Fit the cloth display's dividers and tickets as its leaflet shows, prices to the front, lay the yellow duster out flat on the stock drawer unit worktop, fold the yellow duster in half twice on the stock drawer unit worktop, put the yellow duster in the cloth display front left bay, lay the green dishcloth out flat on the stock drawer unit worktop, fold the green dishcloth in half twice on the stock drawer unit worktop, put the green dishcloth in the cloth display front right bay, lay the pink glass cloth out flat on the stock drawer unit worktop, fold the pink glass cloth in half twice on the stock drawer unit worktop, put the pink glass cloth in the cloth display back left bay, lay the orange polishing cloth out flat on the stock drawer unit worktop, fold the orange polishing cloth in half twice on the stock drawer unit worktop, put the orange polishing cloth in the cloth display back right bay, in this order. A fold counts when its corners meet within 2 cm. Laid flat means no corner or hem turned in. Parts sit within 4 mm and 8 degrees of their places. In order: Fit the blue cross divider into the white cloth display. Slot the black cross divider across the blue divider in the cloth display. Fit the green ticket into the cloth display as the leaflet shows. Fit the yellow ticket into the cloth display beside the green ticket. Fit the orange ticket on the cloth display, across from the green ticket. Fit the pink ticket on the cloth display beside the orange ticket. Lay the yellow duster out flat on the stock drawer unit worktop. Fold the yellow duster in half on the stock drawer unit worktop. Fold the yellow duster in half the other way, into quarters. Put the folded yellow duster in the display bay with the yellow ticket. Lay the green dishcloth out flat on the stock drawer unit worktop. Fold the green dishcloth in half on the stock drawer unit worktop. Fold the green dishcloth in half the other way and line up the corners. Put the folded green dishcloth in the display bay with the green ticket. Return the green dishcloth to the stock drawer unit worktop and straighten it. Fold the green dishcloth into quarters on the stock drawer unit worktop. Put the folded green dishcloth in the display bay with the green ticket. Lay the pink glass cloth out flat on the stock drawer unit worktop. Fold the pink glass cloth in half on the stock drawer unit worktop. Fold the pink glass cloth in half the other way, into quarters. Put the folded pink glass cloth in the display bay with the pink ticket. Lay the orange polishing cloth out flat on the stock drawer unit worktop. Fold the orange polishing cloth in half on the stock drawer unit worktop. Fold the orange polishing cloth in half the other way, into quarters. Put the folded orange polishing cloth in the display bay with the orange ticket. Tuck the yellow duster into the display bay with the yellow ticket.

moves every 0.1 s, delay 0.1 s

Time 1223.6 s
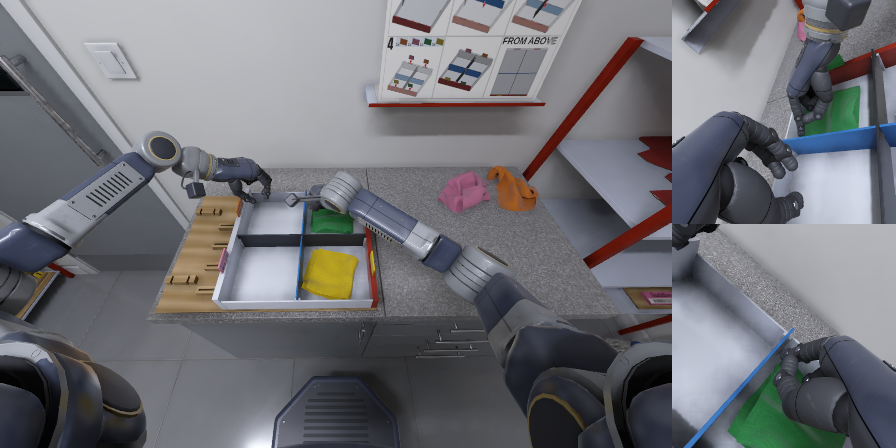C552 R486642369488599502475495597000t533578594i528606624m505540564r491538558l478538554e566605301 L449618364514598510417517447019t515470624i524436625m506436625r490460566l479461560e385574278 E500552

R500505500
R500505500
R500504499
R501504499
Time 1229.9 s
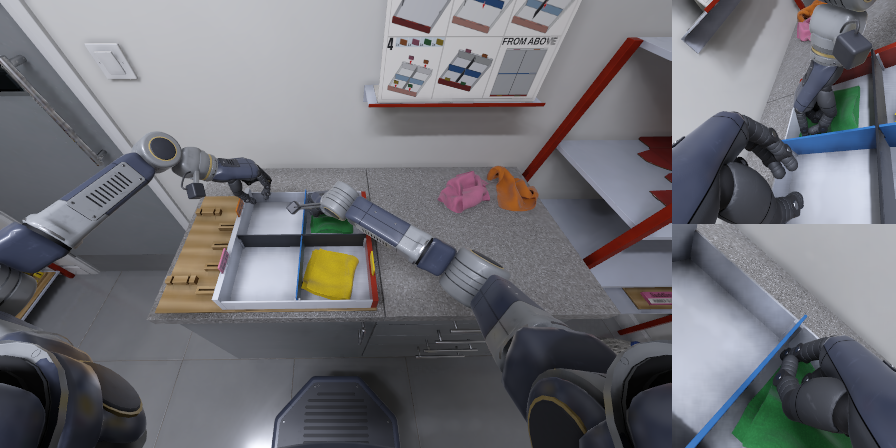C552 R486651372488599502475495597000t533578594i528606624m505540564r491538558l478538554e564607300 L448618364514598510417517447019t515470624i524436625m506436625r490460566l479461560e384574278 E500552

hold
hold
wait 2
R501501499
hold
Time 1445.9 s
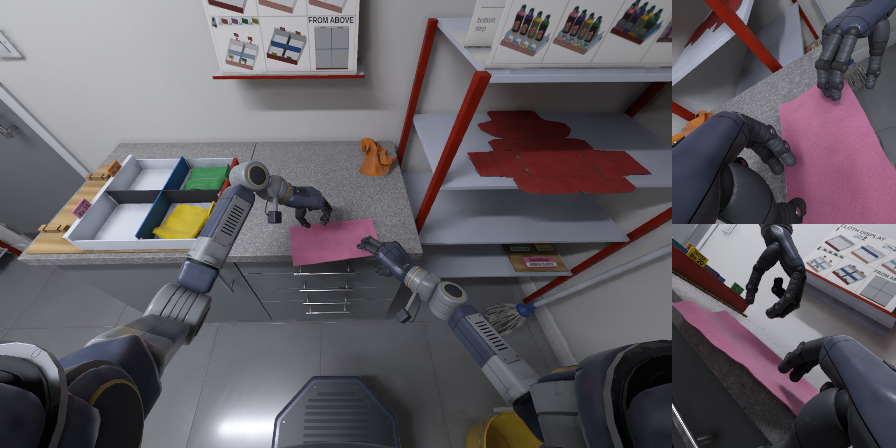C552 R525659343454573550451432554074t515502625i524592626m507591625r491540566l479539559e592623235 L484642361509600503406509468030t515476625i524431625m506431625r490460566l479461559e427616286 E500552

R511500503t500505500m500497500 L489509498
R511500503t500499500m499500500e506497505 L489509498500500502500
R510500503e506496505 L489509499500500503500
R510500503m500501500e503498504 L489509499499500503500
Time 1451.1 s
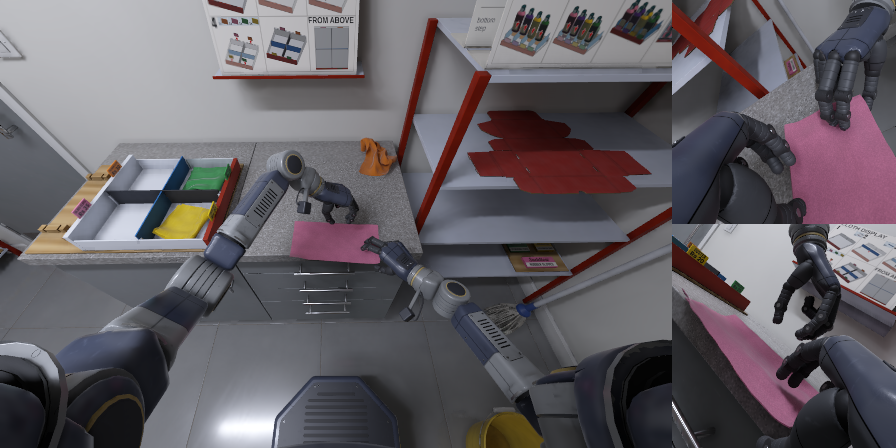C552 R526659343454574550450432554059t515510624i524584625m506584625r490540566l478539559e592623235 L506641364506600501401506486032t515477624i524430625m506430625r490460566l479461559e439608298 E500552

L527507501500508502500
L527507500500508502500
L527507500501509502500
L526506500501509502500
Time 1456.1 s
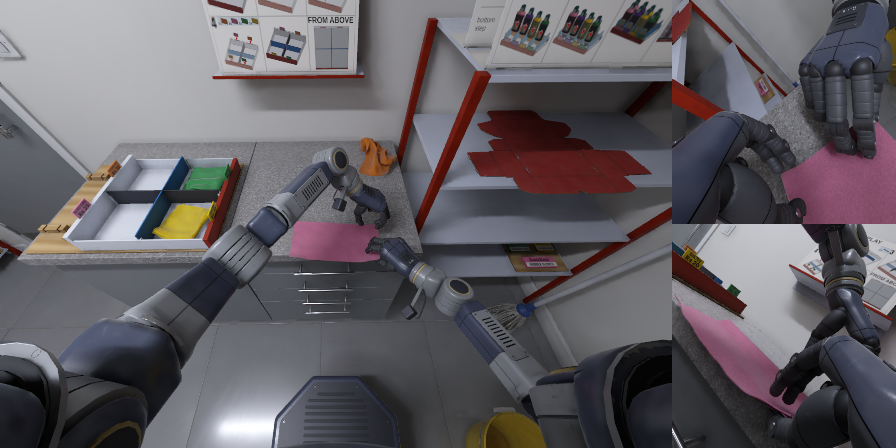C552 R527656343454573551450432554015t515532624i524562625m506562625r490540566l479539560e594621235 L525646365501600500400501506032t515477624i524430625m506430625r490460566l479461559e456598306 E500552

R500498497t500504500i500494500m500495500
Rt499504500i500494500m500495500
hold
Rt500504500i500493499m500495500
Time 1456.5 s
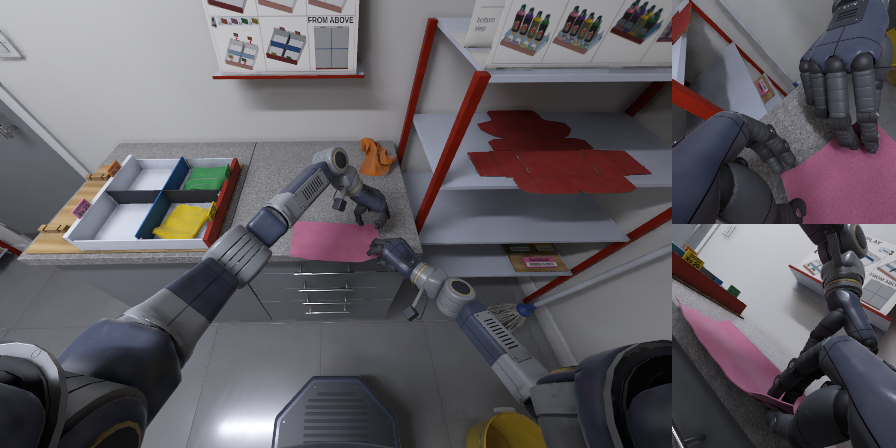C552 R527655343454573551450432554004t515536624i524555626m506556625r490540566l479539560e595621235 L525646365501600500400501506032t515477624i524430625m506430625r490460566l479461559e456598306 E500552

Rt500505500i500493499m500495500
Rt500506500m500494500
Rt500503499m500493499
Rt501512496i497495498m499494496r500500499l500500499
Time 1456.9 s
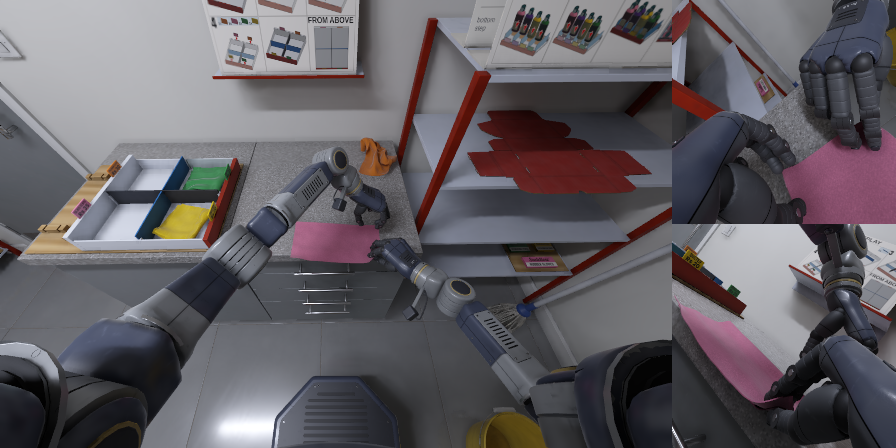C552 R527655343454573551450432554000t515537626i525550625m507553627r490540566l479539560e595621235 L525646365501600500400501506032t515477624i524430625m506430625r490460566l479461559e456598306 E500552

Rt502521493i496491497m499490494r500500497l500500497
Rt503528489i496488495m498488492l501500497
Ri496488495r500500497
Rr500500497l501501498
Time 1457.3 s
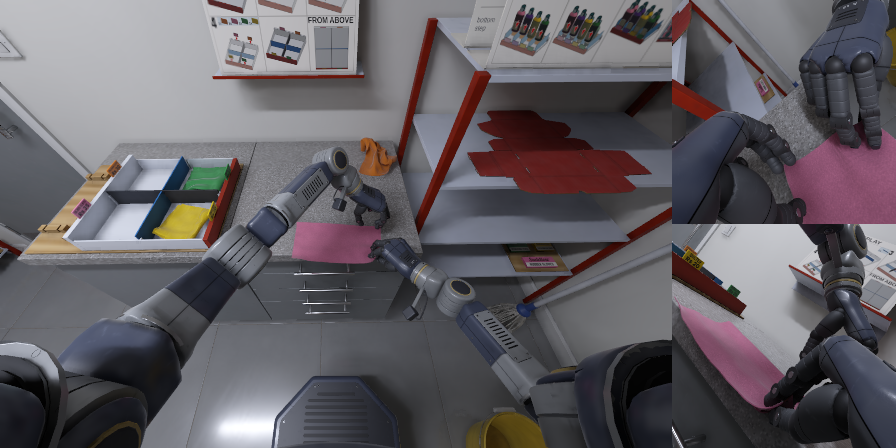C552 R527655343454573551450432554000t512540625i525546624m503552626r490540564l479539557e595621235 L525646365501600500400501506032t515477624i524430625m506430625r490460566l479461559e456598306 E500552

Rm503488494l501501498
Rr500500497l500500498
Rr500500497l500500498
Rl500500498
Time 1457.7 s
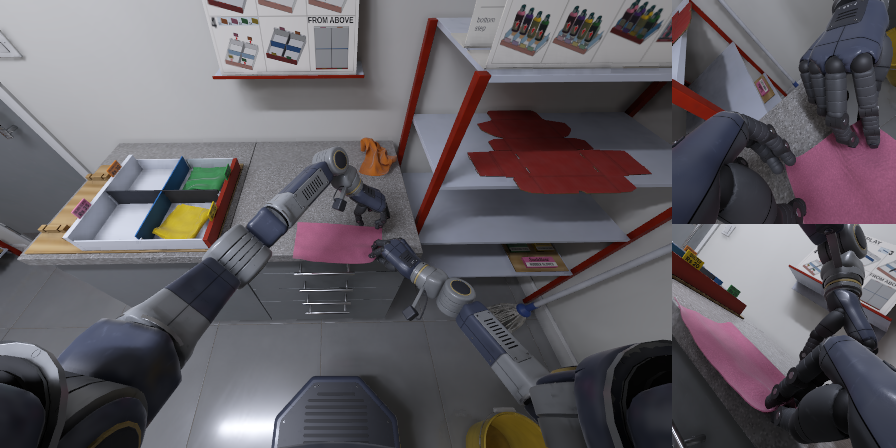C552 R527655343454573551450432554000t512540625i523547625m504552626r490540560l479540554e595621235 L525646365501600500400501506032t515477624i524430625m506430625r490460566l479461559e456598306 E500552

Rr500501497l500501498
Rl500501498
L500500498
Rr500501499l500501499 L502501498
L504502497500501500500
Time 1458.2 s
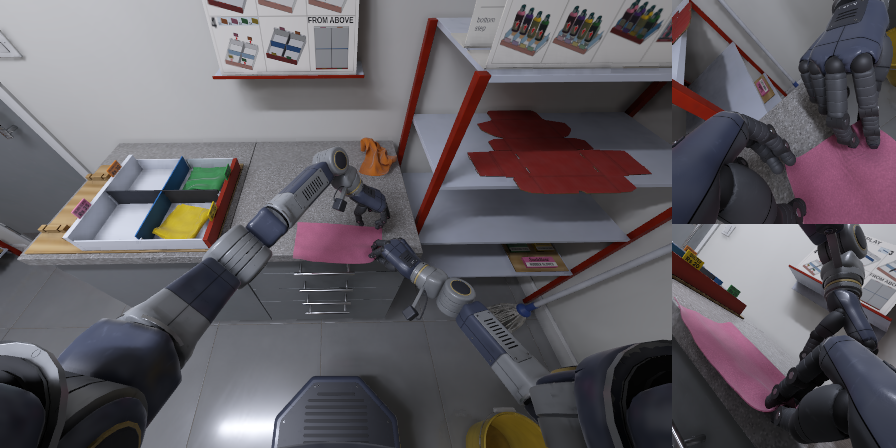C552 R527655343454573551450432554000t512540625i523547625m504552626r490541557l478541552e595621235 L525647365501600500400501506032t515477624i524430625m506430625r490460566l479461559e456598306 E500552

Rr499501499 L506502496
Rr499502499 L508502496
L508503496
L508504497501501500500
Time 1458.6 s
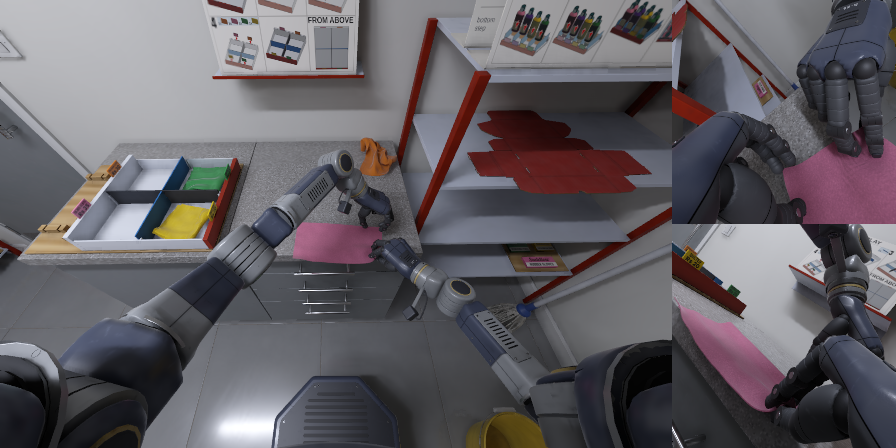C552 R527655343454573551450432554000t512540625i523547625m504552626r490543556l478542551e595621235 L529648363501600500400501507032t515477624i524430625m506430625r490460566l479461559e459598306 E500552

L507504497
L506504496
L505506496
L503508497
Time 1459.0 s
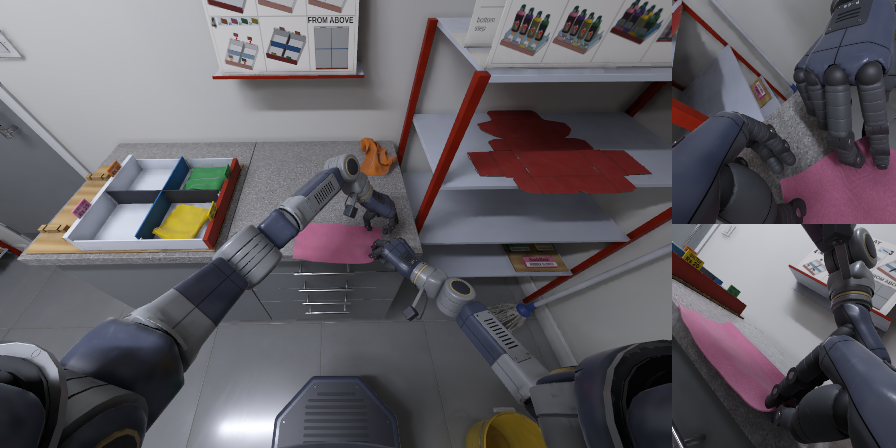C552 R527655343454573551450432554000t512540625i523547625m504552626r490543556l478542551e595621235 L532651362500600500400500508032t515477624i524430625m506430625r490460566l479461559e461598305 E500552

L501508498
L499508498
L499506499
L499504499
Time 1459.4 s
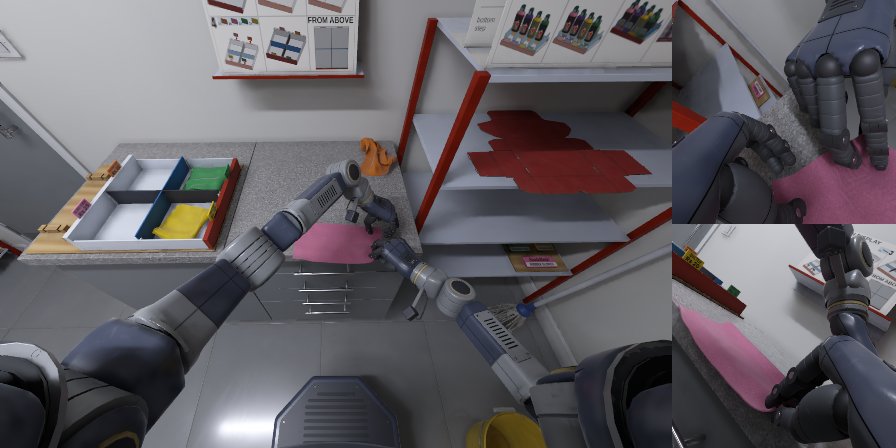C552 R527655343454573551450432554000t512540625i523547625m504552626r490543556l478542551e595621235 L532655362501600500400500508032t515477624i524430625m506430625r490460566l479461559e462598305 E500552

hold
hold
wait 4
L498499498
hold
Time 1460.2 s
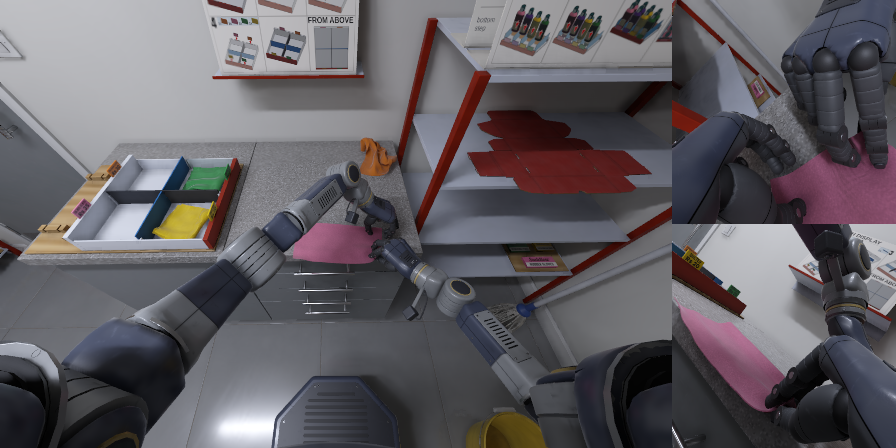C552 R527655343454573551450432554000t512540625i523547625m504552626r490543556l478542551e595621235 L532655362501600500400501508032t515477624i524430625m506430625r490460566l479461559e462598305 E500552

hold
L499499499
hold
L499500499
L499501499
L499502499
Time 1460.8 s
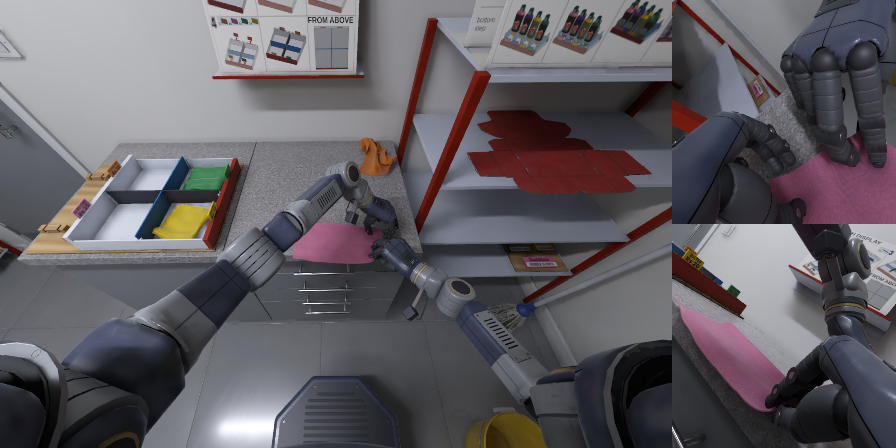C552 R527655343454573551450432554000t512540625i523547625m504552626r490543556l478542551e595621235 L532655362501600500400501508032t515477624i524430625m506430625r490460566l479461559e462598305 E500552

L499502498t500498500i500502500m500502500
R499500499 Lt500496500
Lt500499500
L499503499t501496500i500502500m500502500
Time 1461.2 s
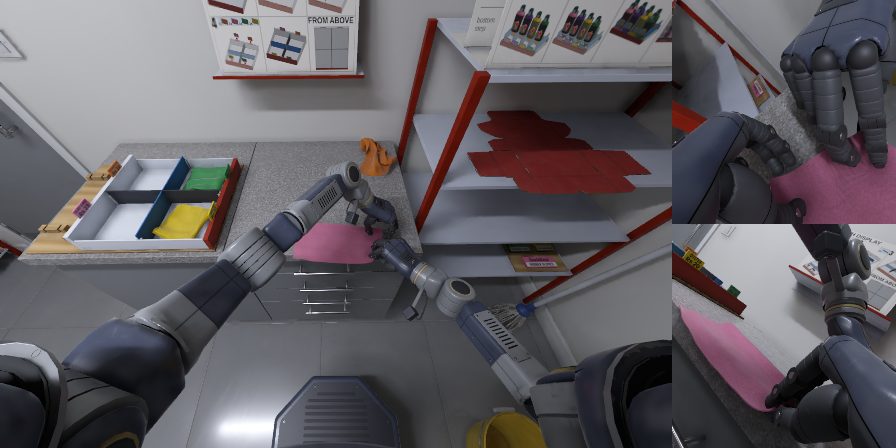C552 R527655343454573551450432554000t512540625i523547625m504552626r490543556l478542551e595621235 L532655362500600501400500508029t515476624i524432625m506432625r490460566l479461559e463598305 E500552

Lt501489498i499505499m500505499r500500498l500500498
L499502498t502481495i499509498m500509497r500500497
Lt502481495i499509498m500509497l501500497
Lt501487496i499507498m500507497r500500497
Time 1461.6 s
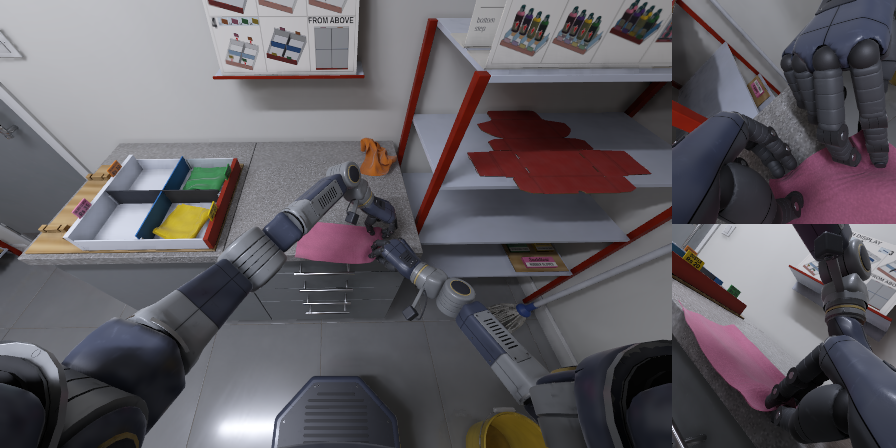C552 R527655343454573551450432554000t512540625i523547625m504552626r490543556l478542551e594621235 L532656362500600500400500508010t516463622i523438624m506438624r490460564l479461558e463598305 E500552

L498501499t500493498i500505499m500505499r500500497l501499498
L498501499t500497500l500500498
Lt500500501i500502500m500501501r500500497l500500498
L499502499t499503502i500501501l500500498
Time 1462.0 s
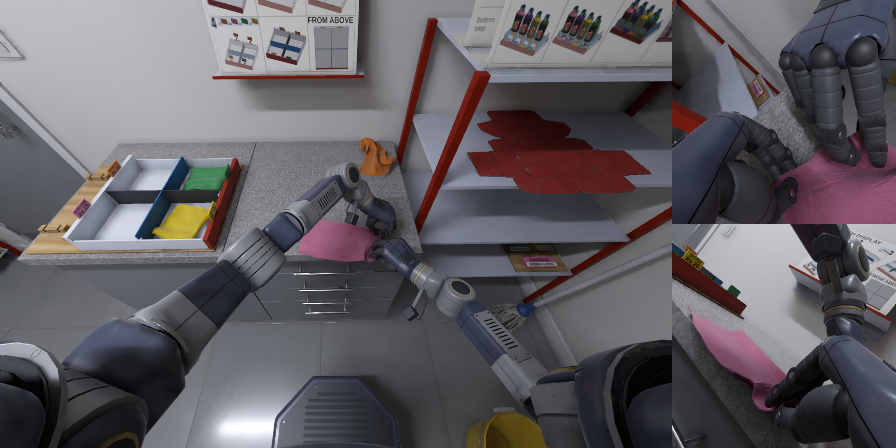C552 R527655343454573551450432554000t512540625i523547625m504552626r490543556l478542551e594621235 L532656362501600500400501508000t517457620i523442624m506442623r490460561l479460555e463598305 E500552

Lt499504502m500500501r500499497l500499498
L498503499t499505502i500500501
Lr500499499
Lt499505502r500500501l500500501
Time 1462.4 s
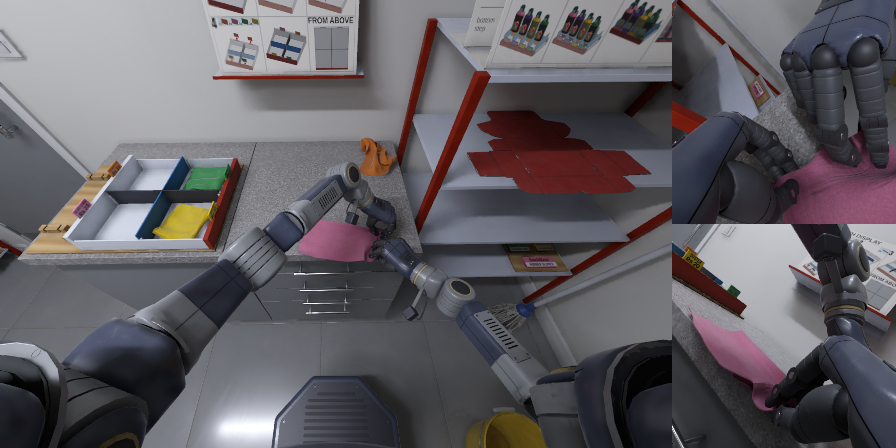C552 R527655343454573551450432554000t512540625i523547625m504552626r490543556l478542551e594621235 L533656363501600500400501508002t516459622i523443624m506442624r490459558l479459553e463598305 E500552

L497503499t499505503i501499501m500500501r500501508l500502507
Lt499502501m500501500
L498503498t500494498i500504499m499505498r500500503l500500503
L498503498t501487495i499508497m499509496r500500497l501499498
Lr500500497
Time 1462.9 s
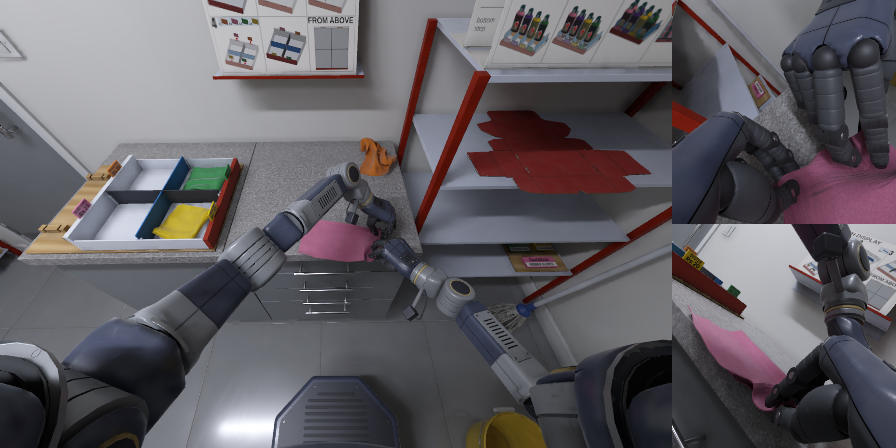C552 R527655343454573551450432554000t512540625i523547625m504552626r490543556l478542551e594621235 L533656362501600501400501508000t516459622i524443625m506443624r490460564l479461558e463598305 E500552

Lt501487495i498508497r500500497l501499498
Lr500500497l500500498
L498502499t501487495l500500498
Lr500499497l500500498
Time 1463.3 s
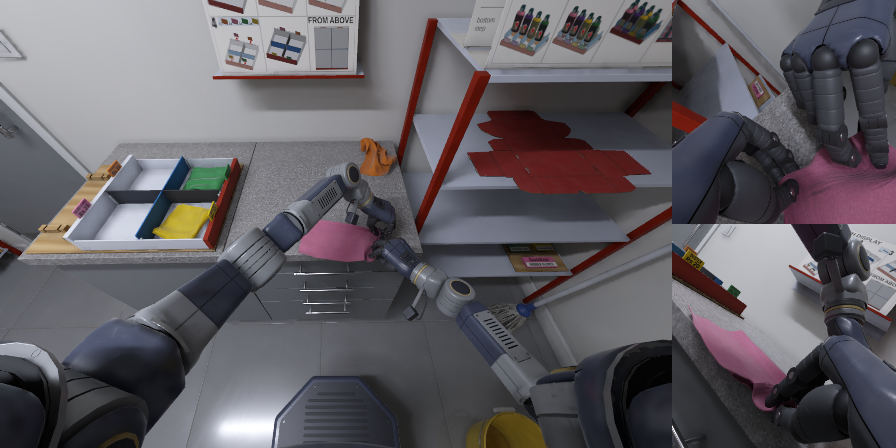C552 R527655343454573551450432554000t512540625i523547625m504552626r490543556l478542551e595621235 L533656362501600501400501508000t516458622i523443625m506444624r490460560l479460555e463598305 E500552

Ll500499498
Lr500499498l500499498
Ll500499498
Lr499499499
Lr499499499l500499499
hold
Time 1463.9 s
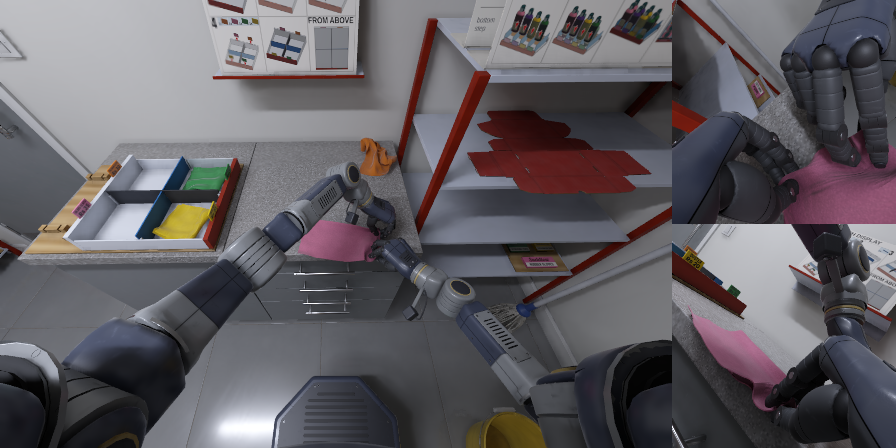C552 R527655343454573551450432554000t512540625i523547625m504552626r490543556l478542551e595621235 L533656362501600500400501508000t516458622i523443625m506444624r490458556l478458551e463598305 E500552

Lr500499499
R500498499499499498500 L498500499
R500494500498497496500 L499498499499499499500
R501491501498495493500 L499495500499497499500
R502491502498494491500 L499492502500496499500
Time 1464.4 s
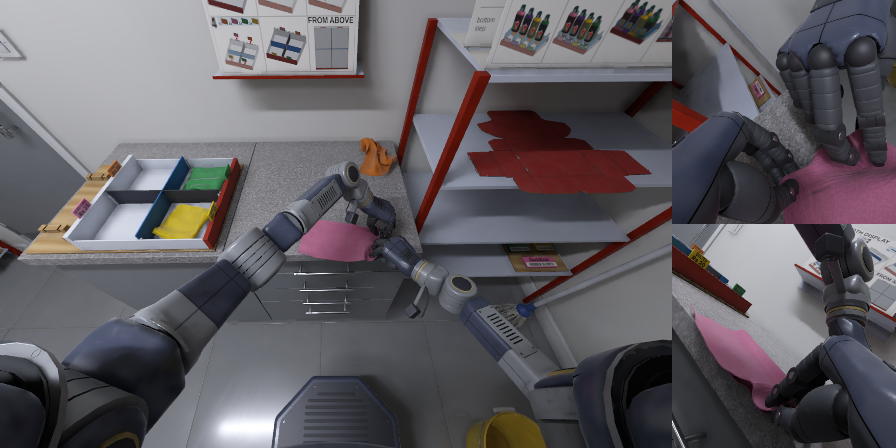C552 R528654343457577547444436553000t512540625i523547625m504552626r490543556l478542551e602616240 L532655362501600499400502506000t516458622i523443625m506444624r490458556l478458551e462598305 E500552

R503492503499494490500 L499492504500496499500
R502494504500494489500 L498495505500495498500
R502496505501494489500 L498497506500494498500i499508497
R502496505500494490500 L498498506500494498500
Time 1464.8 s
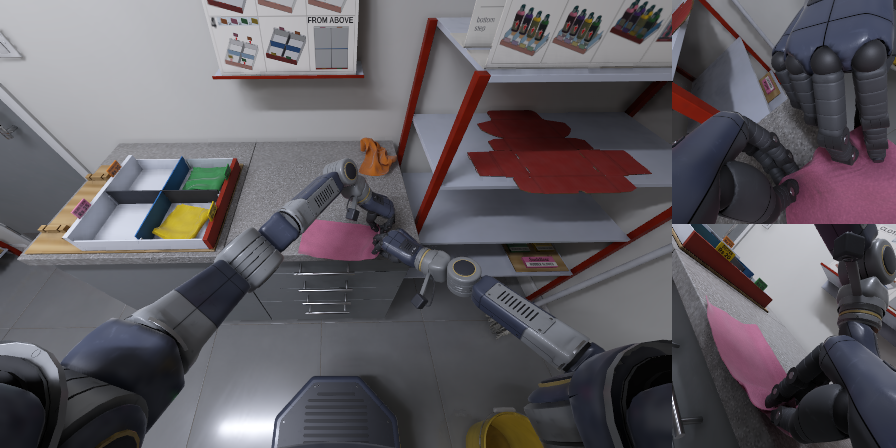C552 R529651345465584543430447547000t512540625i523547625m504552626r490543556l478542551e613603254 L532653365504600499400504498000t516458622i523443625m506444624r490458556l478458551e461599305 E500552

R503497505500494490500 L498497506500495499500
R503498505501494489500e510468531 L498498506500495499500
R503499504502494489500e507470529 L500498505501495499500t501487495
R503499504502493490500 L500499504501495500500
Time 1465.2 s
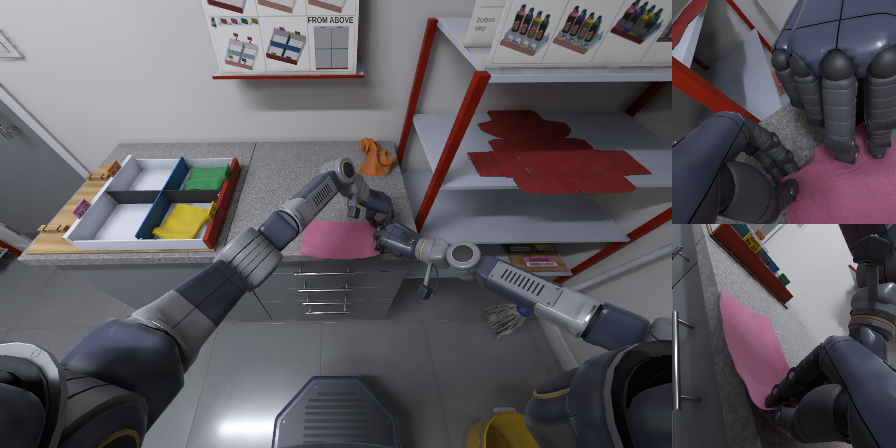C552 R532651347475588541418458540000t512541624i523548625m504552626r490543556l478542551e618589266 L532652368505600500401505490000t516458622i523444625m506444624r490458556l478458551e461599305 E500552

R502499504502493490500 L500499504500495500500
R503499505502494490500 L501498504500495500500m500508497
R502499504502495491500 L501499503500496500500i499508497
R501499502501496493500
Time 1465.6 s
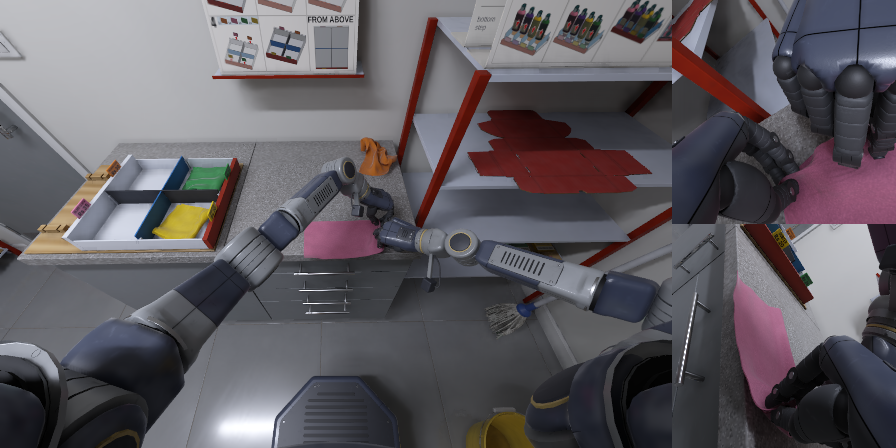C552 R533651350484590542410470531000t512541624i523548625m504552626r490543556l478542551e618579275 L533652370505600500402505483000t516458623i523444625m506444624r490458556l478458551e461598305 E500552

L499499500501499500500t501486494
L499499499i498508497
hold
hold
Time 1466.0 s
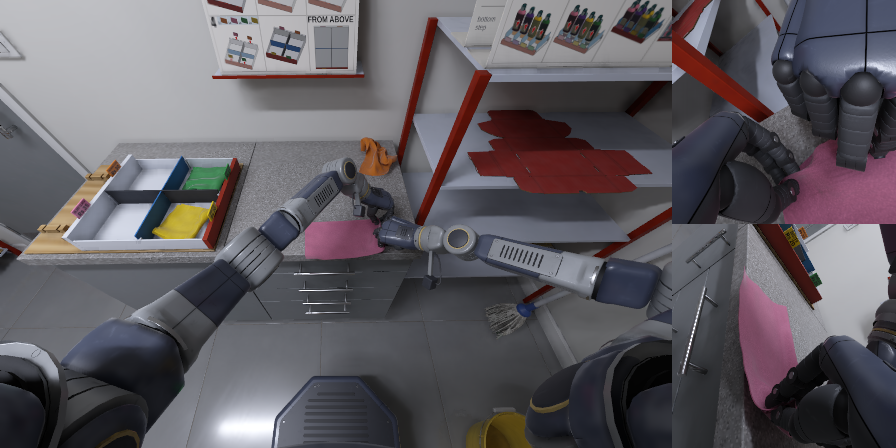C552 R534651350486590541408472529000t512541624i523548625m504552626r490543556l478542551e617576277 L533652371505600501402505482000t516458623i523444625m506444625r490458556l478458551e461598305 E500552

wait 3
R499500499
Re499509496
Re499515491
Re499519489
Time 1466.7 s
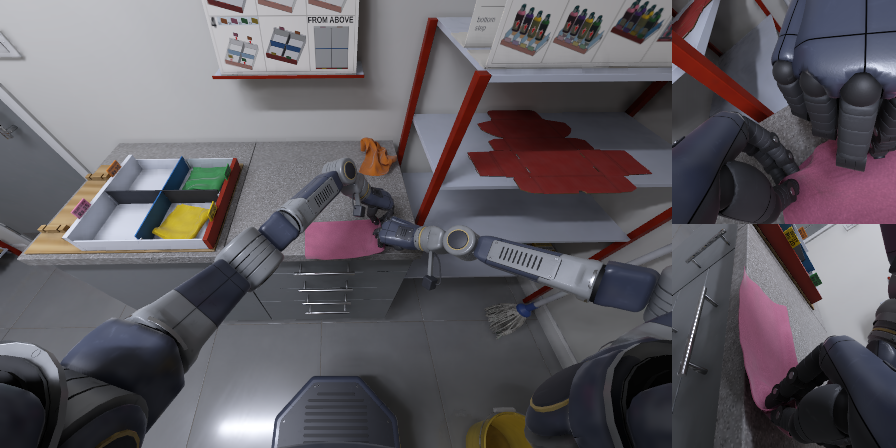C552 R534651350486590541408472529000t512541624i523548625m504552626r490543556l478542551e617580275 L533653371505600501402505482000t516458623i523444625m506444625r490458556l478458551e461598305 E500552

Re498522487
Re496526485
Re494529483
Re491532482
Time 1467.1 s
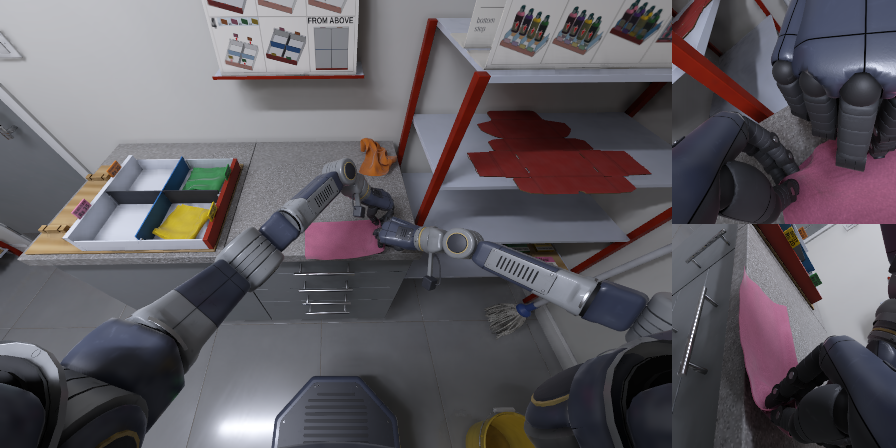C552 R534651350486590541408472529000t512541624i523548625m504552626r490543556l478542551e616591269 L533653371505600501402505482000t516458623i523444625m506444625r490458556l478458551e461598305 E500552

Re487534482
Re484534482
R497497499500500499500e485525489 L496497498
R493494499e491512499 L492494498500500499500
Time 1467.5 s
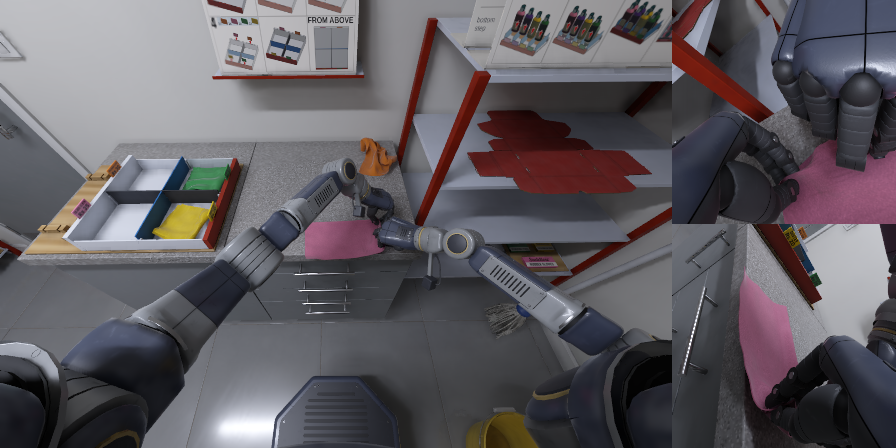C552 R533651350486590541408473529000t512541624i523548625m504552626r490543556l478542551e610604261 L532652371505600501402505483000t516458623i523444625m506444625r490458556l478458551e461598305 E500552

R488492498500499498500e497502508 L487491498
R485489498500498497500e499496514 L483488498500500499500
R484487498500498496500 L481486498500500498500
R483487497499499497500 L481485498500500498500
